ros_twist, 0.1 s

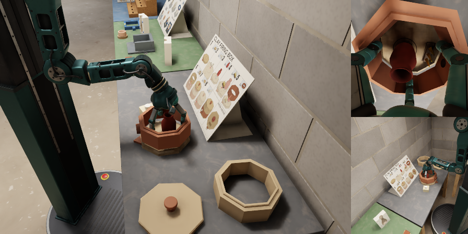R 364 101 81, 0 1 -100, -99 -15 0, 119, tips 0 -68 153, 59 34 156, -58 33 156. Base. Camera 668 -616 725, -27 74 -62, 94 34 -1

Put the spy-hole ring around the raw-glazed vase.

twist: {linear: {x: 0.000, y: 0.000, z: 0.000}, angular: {x: -0.03, y: 0.05, z: -0.04}}
gripper: {position: 0.148}
thumb: {thumb_x: 0.000, thumb_y: 0.000, thumb_z: 0.000}
index: {index_x: 0.000, index_y: 0.000, index_z: 0.000}
middle: {middle_x: 0.000, middle_y: 0.000, middle_z: 0.000}
cmd_vel: {linear: {x: 0.000, y: 0.000}, angular: {z: 0.00}}
